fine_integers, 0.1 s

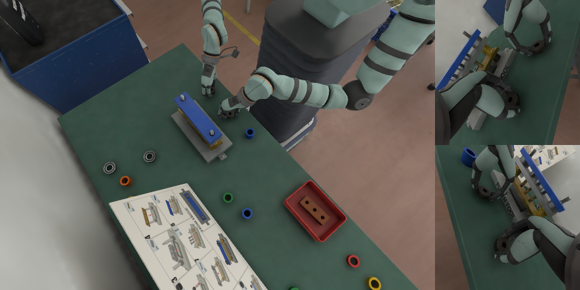R 432 -89 836, -3 -2 -100, 88 48 -4, 25, tips 13 18 105, 20 56 105, 5 55 105. L 440 38 835, 0 0 -100, -88 48 0, 25, tips 13 -19 104, 20 -56 105, 5 -56 105. Base. Camera 695 349 1560, -19 -31 -93, -79 61 -5
43173,-8881,83561,-15987,-26837,538,2483,1295,1779,10469,2005,5592,10547,495,5453,10544,43974,3816,83531,-15965,27053,42,2465,1296,-1889,10414,2034,-5626,10532,521,-5601,10515,0,0,0

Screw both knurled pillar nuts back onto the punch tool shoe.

43178,-8857,83647,-15987,-26837,537,1022,1467,3404,10100,1920,4786,10345,485,4626,10257,43981,3837,83625,-15963,27051,41,999,1389,-3436,10029,1916,-4894,10344,496,-4872,10246,11,-2,0
